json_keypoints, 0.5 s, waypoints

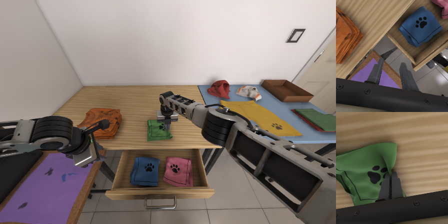R 556 4 815, 0 0 -100, 8 -100 0, 2. L 338 259 923, 27 0 -96, -82 -52 -23, 36. Base. Head 0 42. Camera 124 0 1329, 74 0 -67, 0 -100 0
{"right": {"points": [556.5, 3.2, 935.1, 555.0, 14.7, 815.2, 556.9, -7.5, 815.1]}, "left": {"points": [306.1, 258.4, 1038.6, 314.7, 244.1, 916.5, 361.1, 273.5, 929.4]}, "base": [0.0, 0.0, 0.000], "head": [-0.001, 0.732]}

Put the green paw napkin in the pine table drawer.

{"right": {"points": [557.4, 0.6, 943.0, 556.1, 14.0, 823.4, 557.7, -5.9, 822.8]}, "left": {"points": [304.1, 271.4, 1039.7, 312.7, 257.2, 917.5, 359.1, 286.6, 930.4]}, "base": [-0.1, 0.0, 0.000], "head": [-0.003, 0.732]}
